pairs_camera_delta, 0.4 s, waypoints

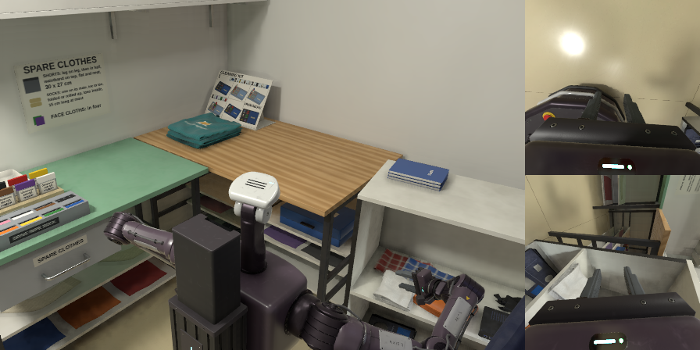R 495 372 1554, -54 -2 84, -29 -93 -22, 41. L -249 587 1673, -2 90 44, 64 -32 70, 41. Base. Camera 1661, 2 -90 -43

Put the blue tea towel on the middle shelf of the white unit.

done
